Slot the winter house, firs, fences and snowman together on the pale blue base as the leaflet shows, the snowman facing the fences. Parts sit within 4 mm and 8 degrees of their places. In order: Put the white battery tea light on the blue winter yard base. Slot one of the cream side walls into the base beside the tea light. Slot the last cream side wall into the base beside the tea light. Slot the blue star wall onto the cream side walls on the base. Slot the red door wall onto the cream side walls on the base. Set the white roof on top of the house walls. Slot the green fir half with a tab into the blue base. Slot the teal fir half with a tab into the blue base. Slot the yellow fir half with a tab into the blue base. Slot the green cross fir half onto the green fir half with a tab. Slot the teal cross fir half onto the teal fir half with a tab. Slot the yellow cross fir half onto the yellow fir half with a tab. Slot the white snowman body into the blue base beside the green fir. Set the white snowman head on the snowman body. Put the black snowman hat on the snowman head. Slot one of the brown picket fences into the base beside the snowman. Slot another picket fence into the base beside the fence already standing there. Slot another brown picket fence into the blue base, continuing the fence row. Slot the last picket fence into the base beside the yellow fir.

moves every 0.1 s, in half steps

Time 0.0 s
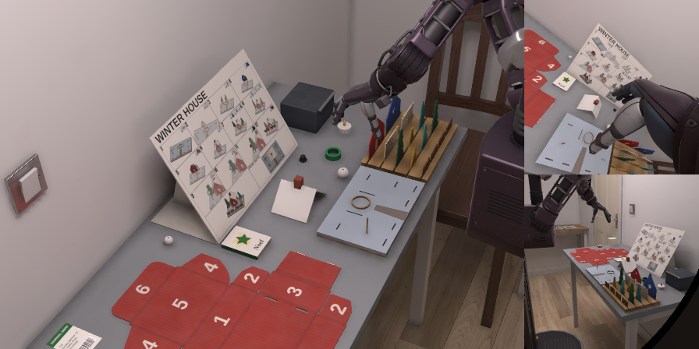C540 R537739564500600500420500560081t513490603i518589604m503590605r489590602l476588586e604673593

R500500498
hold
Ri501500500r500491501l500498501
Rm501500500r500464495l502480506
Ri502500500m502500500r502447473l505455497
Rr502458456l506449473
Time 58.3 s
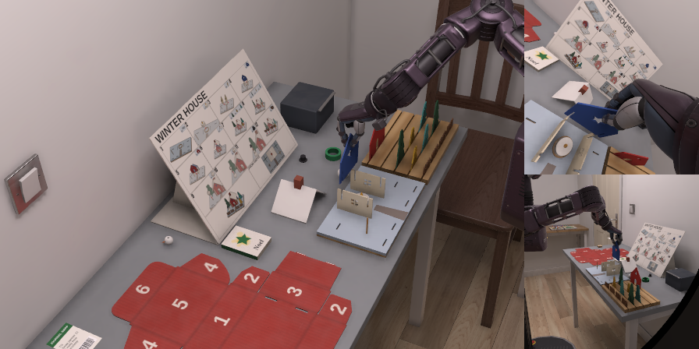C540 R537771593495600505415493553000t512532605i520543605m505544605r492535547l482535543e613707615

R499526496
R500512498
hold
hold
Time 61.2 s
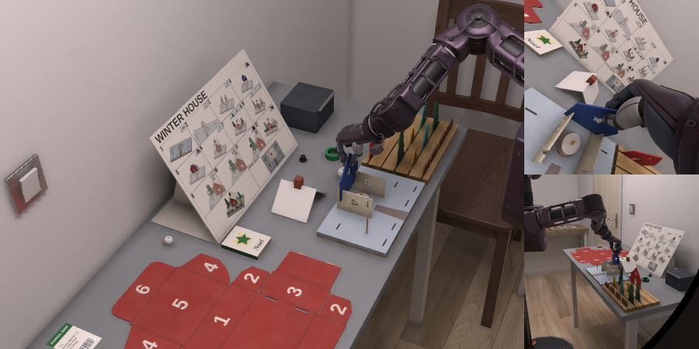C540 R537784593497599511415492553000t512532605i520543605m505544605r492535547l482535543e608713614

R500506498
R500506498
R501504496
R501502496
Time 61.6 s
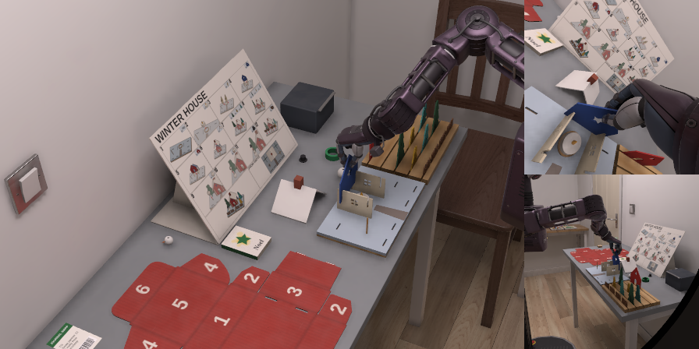C540 R537785593497599511415492553000t512532605i520543605m505544606r492535547l482535543e607714614

hold
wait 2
R500502498
R500508498
R500516498
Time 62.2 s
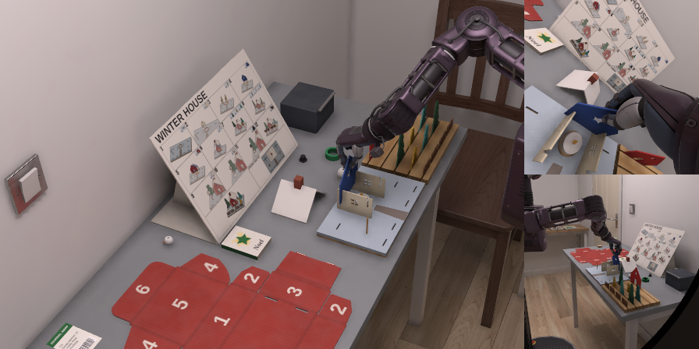C540 R537786593497599511415492553000t512532605i520543605m505544606r492535547l482535543e607715614

R500520498
R498520498
R498520498
R500514498
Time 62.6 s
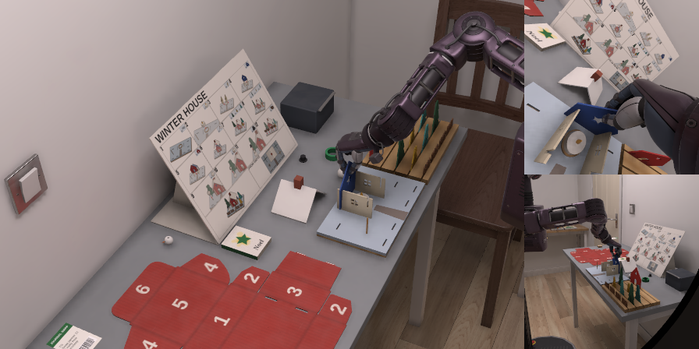C540 R537790593497599511415492553000t512532605i520543605m505544606r492535547l482535543e606718614

R500508498t501513495i498492497r499501500
R501504496
hold
hold
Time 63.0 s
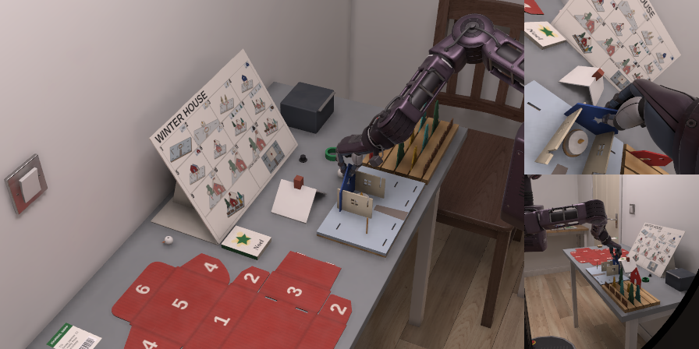C540 R537791593497599511415492553000t512532604i520543605m505544606r491536547l482535543e606719614

hold
Rt500507498i499496499m500497499
Rt500501500i500501500m500500501
Rt500498500i500502500m500502500
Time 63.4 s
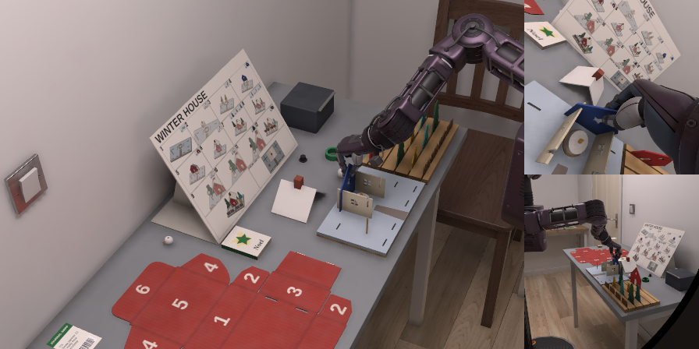C540 R537791593497599511415492553000t512531605i520543606m505544606r491536547l482535543e606719614

Rt500496500i500505500m500504500
Rt501493499i501510499m500508499r500500501l500500501
Rt501494499i501511498r500500503l501498502
Rt501498500i500508499r500499504l500499503
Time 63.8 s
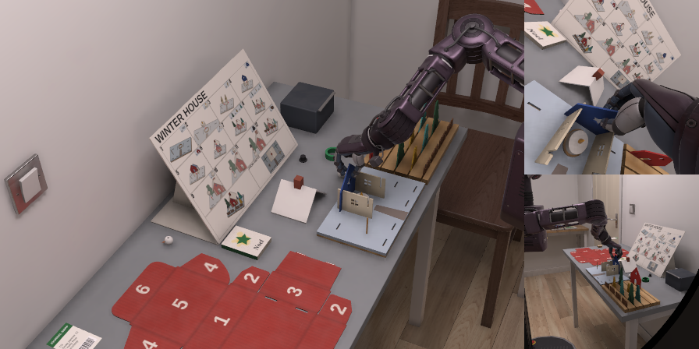C540 R537791593497599511415492553015t512524604i520551604m505552605r491536549l482534544e606719614

Ri500504500r501497504l501498503
R500496498r500498504l500499504
R500490498t500501500i500499500r500499504
R500476498r500500502l500500502
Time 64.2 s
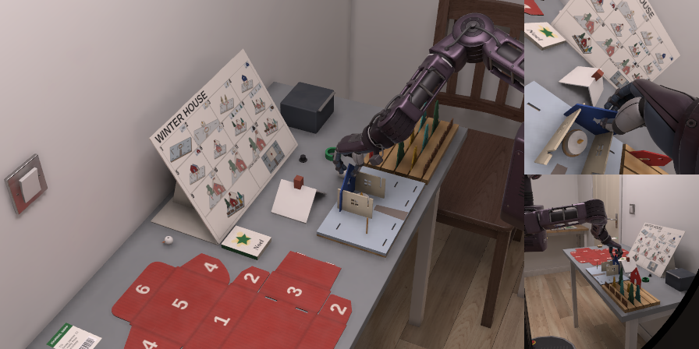C540 R537790593497599511415492553015t513525605i520553605m505553605r491534554l482533549e606719614

R500462498r500500502l501500501e508472499
R502444500r500500501l501500501e516458501
R505430505500498500500e524450502
R509422518498498502500l500500501e537448508
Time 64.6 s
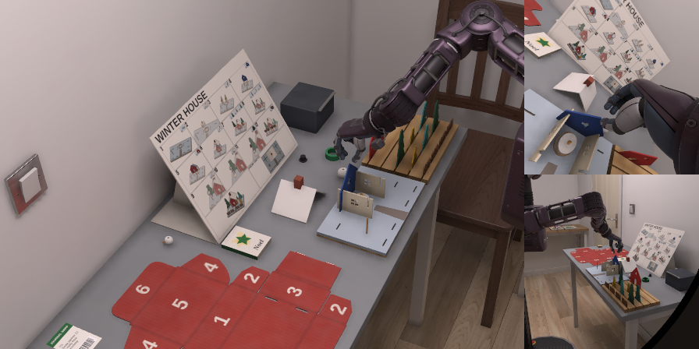C540 R537778594497599510415492552015t513526604i520552605m505553605r492534555l482533550e609711614

R518420535498498502500
R529434557498498502500
R538454577496496501500
R546474593
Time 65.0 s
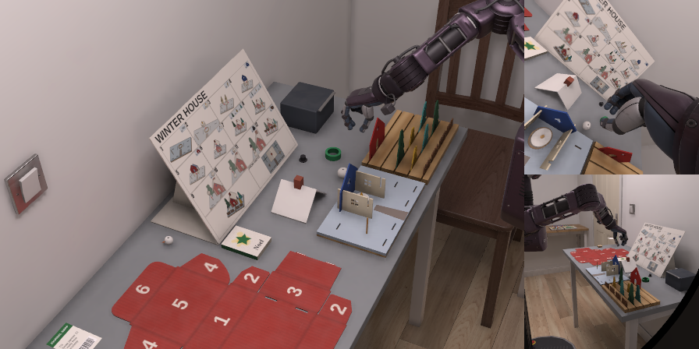C540 R544767607495600508414492550015t513526604i520552605m505553605r492534556l482532550e622705619

R549494599496498501500e586508534
R548508601496498501500
R548518601498496502500
R547530595498496500500
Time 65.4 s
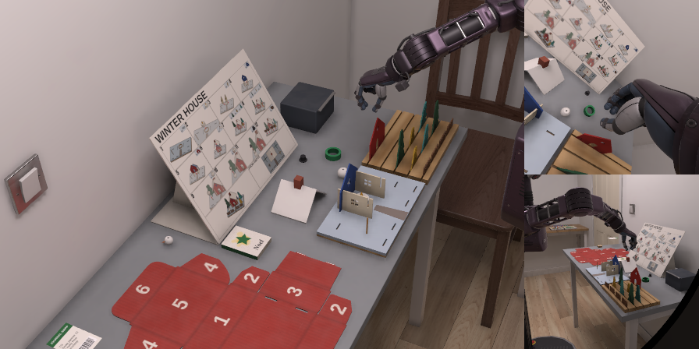C540 R554769628494600505413492549015t513526604i520552605m505553605r492534556l482532550e639708626

R544538588498498500500
R535548571498498500500e537532512
R523556544e517530509
R511552520500500500500e505528507
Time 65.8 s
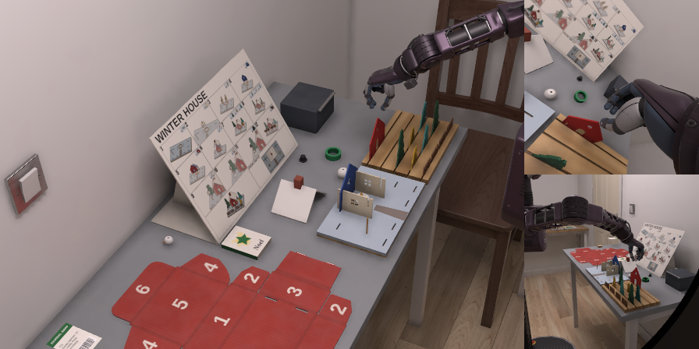C540 R560779641494600503412493548015t513526604i520552605m505553605r492534556l482532550e647715629

R503540507e501520504
R500524500
hold
hold
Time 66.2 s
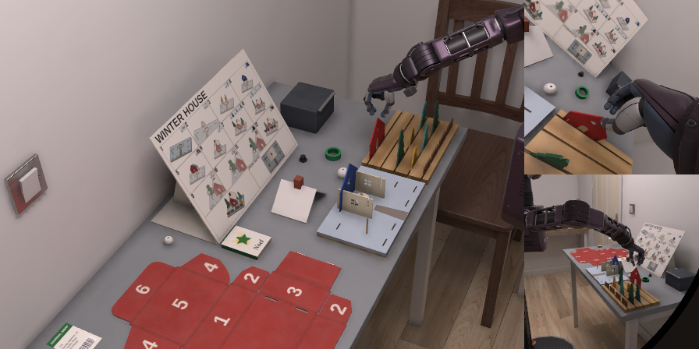C540 R560783642494600503413493548015t513526604i520552605m505553605r492534556l482532550e647718629

hold
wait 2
R501504496
R500510498
R502520498
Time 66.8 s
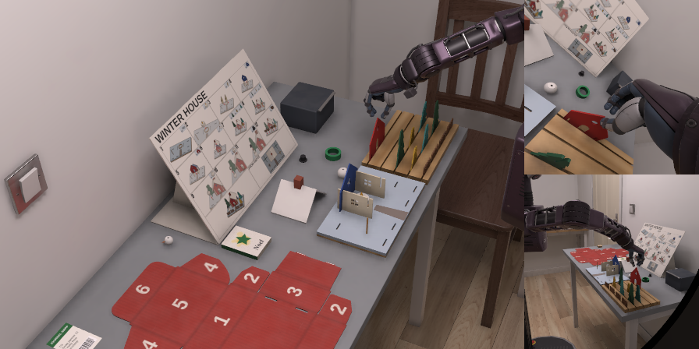C540 R560785642494600503413493548015t513526604i520552605m505553605r492534556l482532550e647719629

R502528498
R500530498
R500526498
R499518496
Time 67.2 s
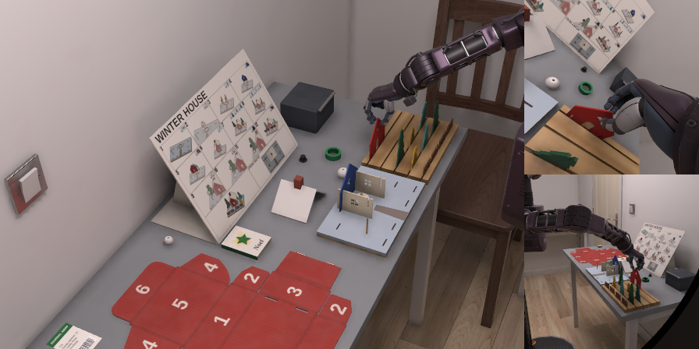C540 R561791642494600503413493548015t513526604i520552605m505553605r492534556l482532550e646722630

R501510496
hold
R500502498
hold
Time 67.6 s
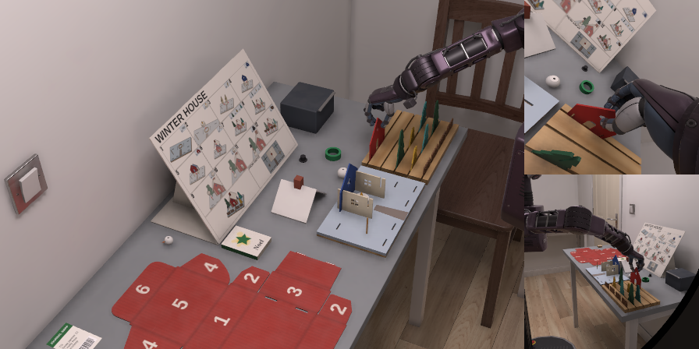C540 R561792642494600503413493548015t513526604i520552605m505553605r492534556l482532550e646723630

Rt500505500i500496500m500495500
hold
Rt500505500i500495500m500495500
Rt500505500i500495500m500495500
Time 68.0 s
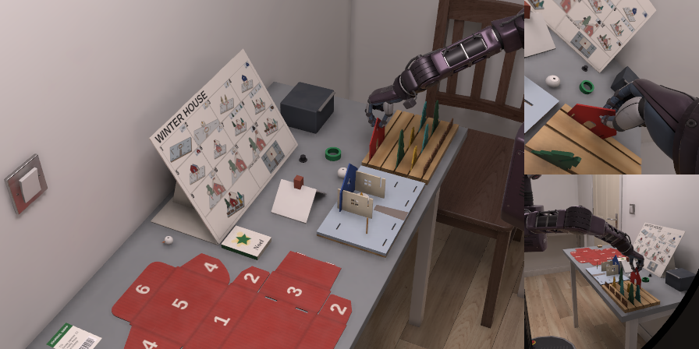C540 R561792642494600503413493548005t513531605i520548605m505547605r492534556l482532550e646723630

Rt500505500i500495500m500495500
Rt500505500i500495500m500495500
Rt500503499i500499500m500499499
Rt501508496i499498498m500497497r500500498l500501499
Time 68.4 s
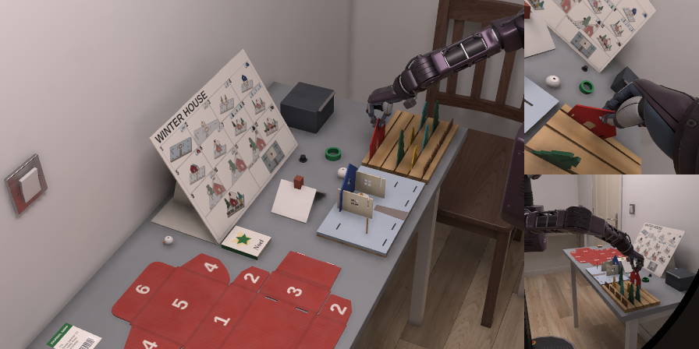C540 R561792642494600503413493548000t513532605i520545606m505545606r492534556l482532550e646723630

R500496498t501513494i499496497m500495496l501500498
R500492498t501512495r500500497l501500498
R501484496i499495498l501500498
R499474496r500500498l500500498
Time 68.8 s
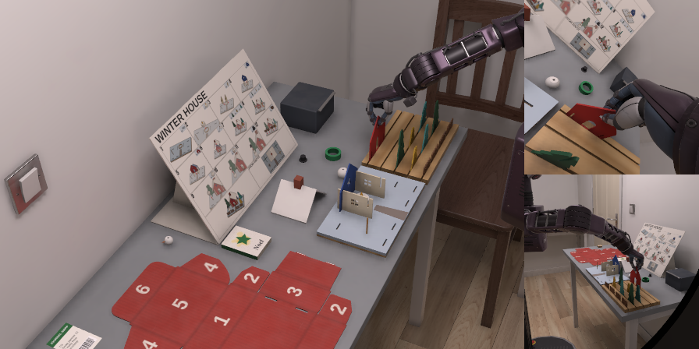C540 R561790641494600503413493548000t513534604i520545605m506545605r492534553l483533548e646723630

R498470498r500500498l500500498
R500474498r500500498l500500498
R500484498
R500490498r500500498l500501498
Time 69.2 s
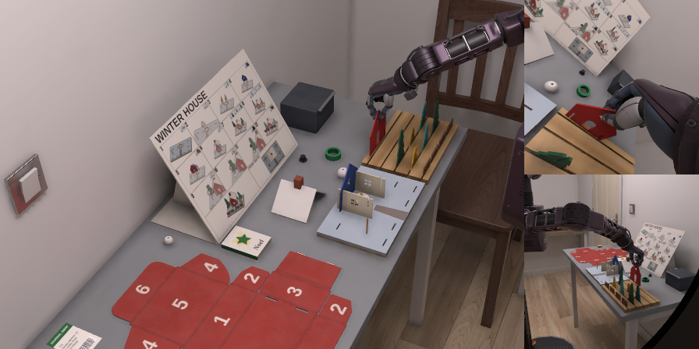C540 R561786642494600503413493548000t513534604i520545605m506545605r492533550l482533545e647720630

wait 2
Rr500501498l500501499
hold
R499492496
R499482494e500486498
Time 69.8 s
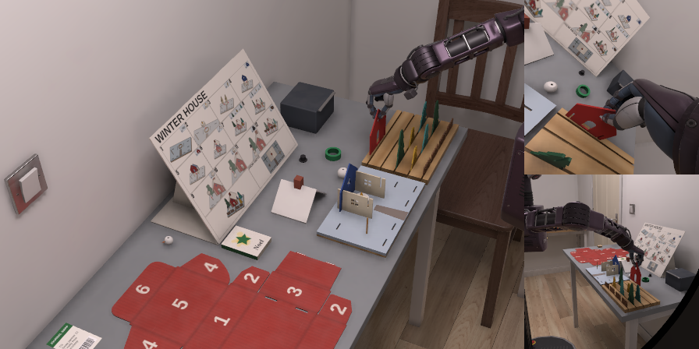C540 R561785642494600503413493548000t513534604i520545605m506545605r492534548l482535543e647720630

R499466482e503478496
R495454467m499494497r500501499l500501499e503472494
R491448442500500502500e499472494
R487450421502500502500e489470492
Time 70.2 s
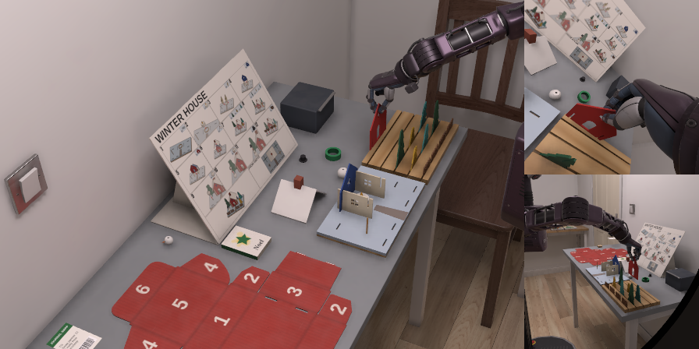C540 R560777636494600503413493548000t513534604i520545605m505545605r492535547l482535543e647715629

R486460402e479470491
R483466392502498500500e465474488
R484474388e456474485
R482480386e448474483
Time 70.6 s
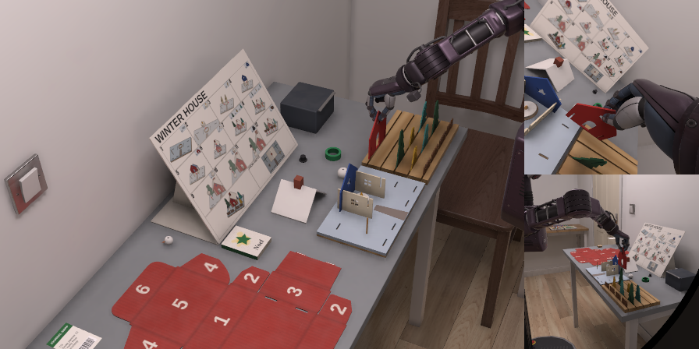C540 R556770615493600505412491548000t513534604i520545605m505545605r492535547l482536542e641709626

R484484388502500502500e439476478
R484486390
R486494400
R488504415500498500500
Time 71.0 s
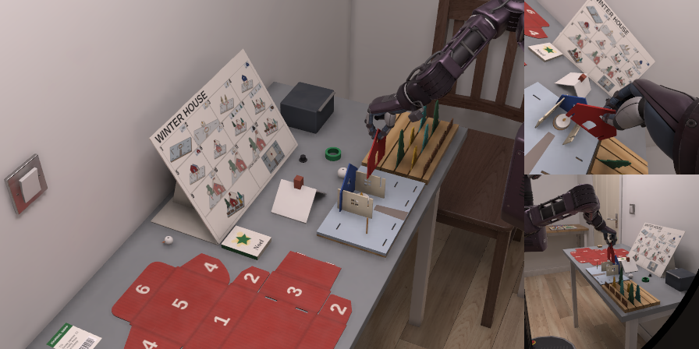C540 R553767593492599506413490548000t513534604i520545605m505545605r492535547l482536542e628705621

R491514442
R494524465
R499526484
R499524494
